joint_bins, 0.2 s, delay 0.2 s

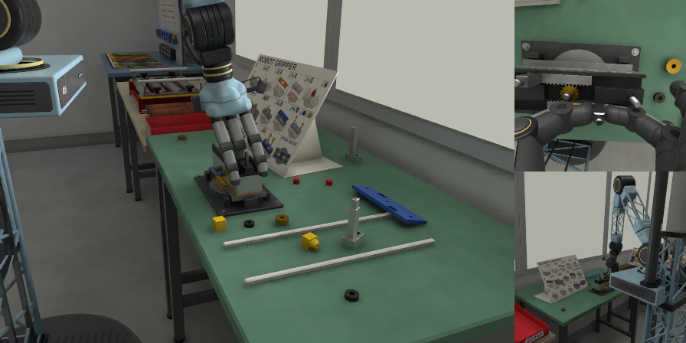R joints 2 29 -17 138 68 14 -1, 516 -120 106, 17 3 -99, 15 -99 -1, 9, tips 0 -19 157, 30 96 176, 0 14 160, -30 95 176. Torso joints 606. Base. Camera 371 -1009 423, 20 91 -36, 98 -21 1

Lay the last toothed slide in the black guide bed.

116 122 114 128 112 135 145 34 128 123 128 128 135 124 128 133 128 128 135 124 128 128 128 128
